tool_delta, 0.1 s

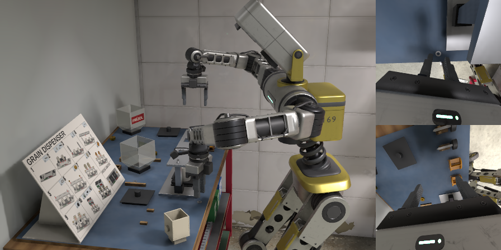R 13 650 2028, 0 100 0, 98 0 -20, 82. L 18 794 1478, 0 100 0, 45 0 89, 28. Base. Camera 1628, -1 35 94, 100 3 0

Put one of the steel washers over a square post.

R500500500500500500500 L500500508 B500500500
